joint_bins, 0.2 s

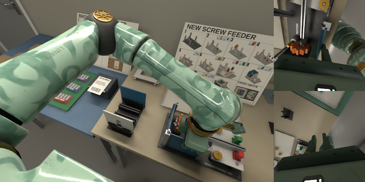R joints 127 87 -114 112 -125 117 -143, 377 -459 1060, 0 0 -100, -78 -62 0, 22. L joints 99 1 -106 105 114 -89 41, 336 -56 948, 0 1 -100, -100 -1 0, 15. Torso joints 351. Base. Camera 133 30 1383, 59 26 -76, 39 -92 0

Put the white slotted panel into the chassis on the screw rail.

128 128 128 128 128 128 128 50 132 128 130 130 133 127 129 34 128 128 128 128
